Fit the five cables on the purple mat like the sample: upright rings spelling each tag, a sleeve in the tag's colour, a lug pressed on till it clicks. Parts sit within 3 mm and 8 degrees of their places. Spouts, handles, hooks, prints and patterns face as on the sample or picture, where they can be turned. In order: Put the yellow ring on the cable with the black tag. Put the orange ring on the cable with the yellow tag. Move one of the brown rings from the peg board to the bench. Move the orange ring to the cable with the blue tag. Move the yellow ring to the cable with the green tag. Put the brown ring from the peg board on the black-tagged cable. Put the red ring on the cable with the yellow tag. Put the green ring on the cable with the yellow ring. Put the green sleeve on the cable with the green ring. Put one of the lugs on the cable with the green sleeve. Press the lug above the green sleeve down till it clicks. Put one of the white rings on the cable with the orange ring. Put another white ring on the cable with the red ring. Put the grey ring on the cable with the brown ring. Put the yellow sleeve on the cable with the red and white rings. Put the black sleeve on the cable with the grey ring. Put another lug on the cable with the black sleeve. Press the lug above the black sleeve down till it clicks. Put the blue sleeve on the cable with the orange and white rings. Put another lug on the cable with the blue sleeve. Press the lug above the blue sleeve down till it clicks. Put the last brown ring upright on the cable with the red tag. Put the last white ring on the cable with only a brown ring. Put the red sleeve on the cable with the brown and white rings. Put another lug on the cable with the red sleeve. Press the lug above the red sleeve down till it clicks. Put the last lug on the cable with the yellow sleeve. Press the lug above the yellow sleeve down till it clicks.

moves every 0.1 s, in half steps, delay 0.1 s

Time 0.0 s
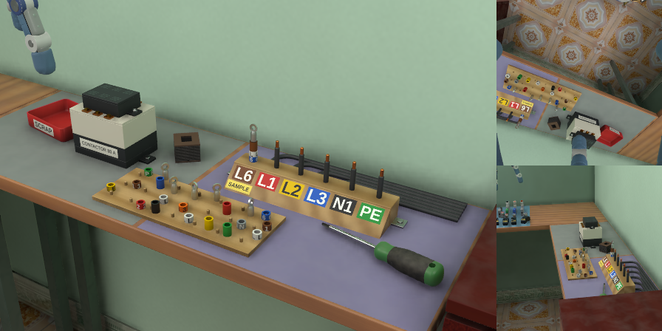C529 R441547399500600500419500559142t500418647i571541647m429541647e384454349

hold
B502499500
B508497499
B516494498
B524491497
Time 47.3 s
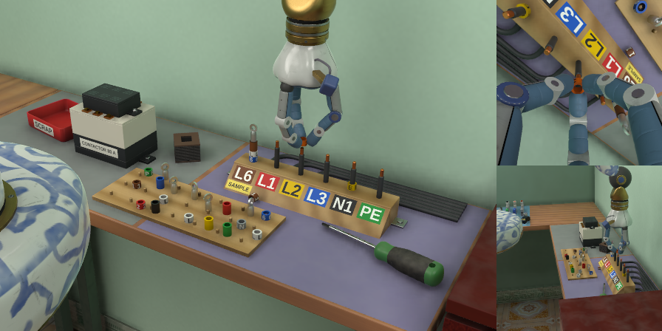C529 R524604466500600500403500526008t500485646i511505646m491504645e482490420

R543504470t500502499i497499498m501500499
R537510476i498500499m500499500
R524510485t500501499
Ri499500500m500499500
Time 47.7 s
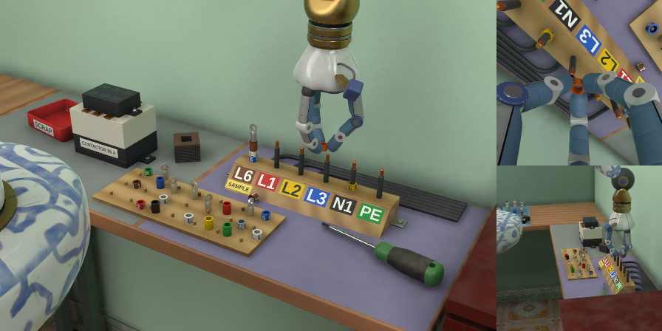C529 R532604461500600500403500526010t500485646i512505646m491505646e486492417

Rt500501500m501500500
Rt500501500
Rm500501500
R498500501
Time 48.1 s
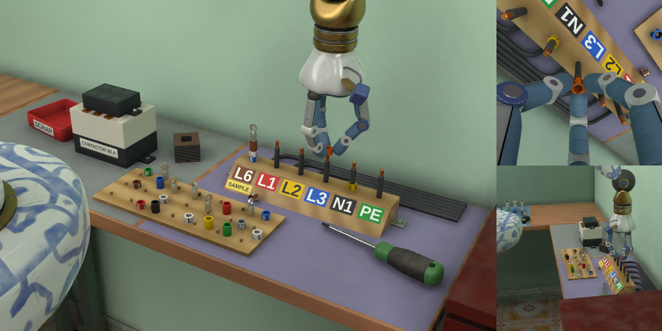C529 R533605461500600500403500525011t500484646i512506646m490505646e486493417

R499502503500502500500
R499506503m501500499
R498508501
R500506500
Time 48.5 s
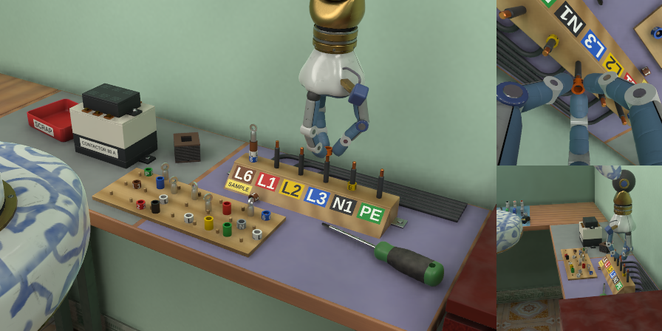C529 R533605461500600500404500526011t500484646i512506646m490506646e486493417

R500504500
hold
hold
Rm500499501
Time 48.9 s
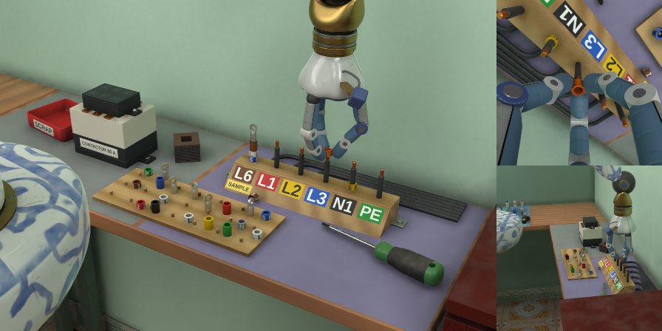C529 R533606461500600500404500526011t500485646i512506646m490506646e486493417

hold
Ri499500500m500499500
R501498497i499500500m500500499
R501496497t500499500i501500500m500501499
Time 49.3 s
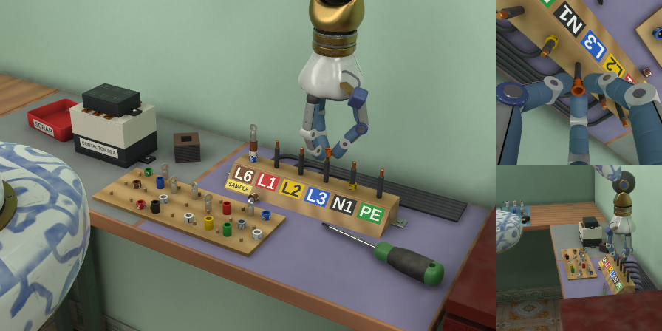C529 R533606461500600500404500526011t500485646i512506646m490505647e487493417

R503496498t500498500i502501500m499501499
R503494498t500498500m499501500
Rt500499500
hold
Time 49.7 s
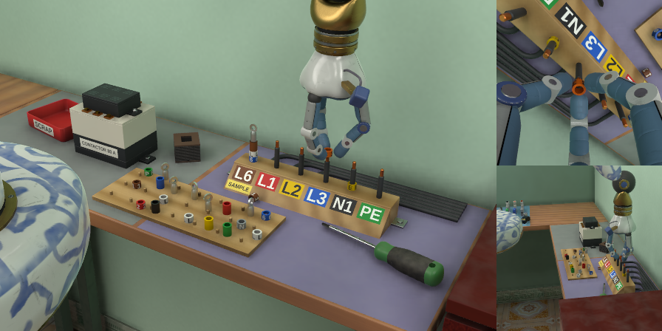C529 R533605461500600500404500526014t500483646i513507647m489506646e487493417

Rt500501500
hold
Rt500502500i497499500m502499500
Rt500504500i495498500m504498500
Rt500504500
Rt500504500i499500500m499500500
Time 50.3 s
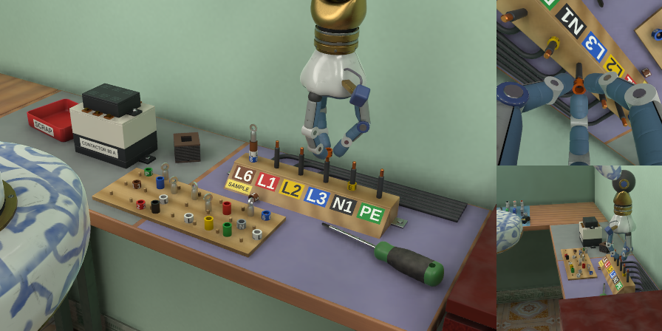C529 R533605461500600500404500526011t500486646i512507647m489506647e487493417

Rt500501500i497499499m502499499
Rt500500499
hold
hold
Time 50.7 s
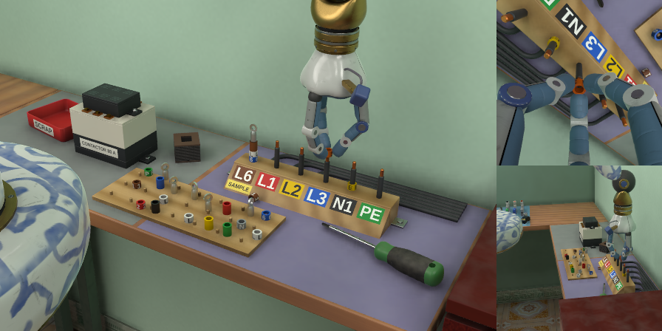C529 R533605461500600500404500526010t500486647i511507647m489506647e486493417

hold
R500500500t500502499i496497497m504498498
Rt500505498i492495495m508496496
Rt500509496i487492492m513493492
R500502500t500510495i486492492m514492491
R500508500m514493492
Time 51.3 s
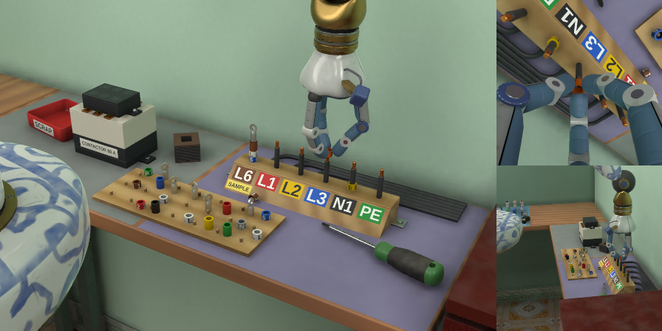C529 R533605461500600500404500526008t500487646i510506646m490505646e487493417

R500518500
R500530500i489496494m510496494
R500544500t500500501i495499497m505498498
R497558499i495499498m504498499
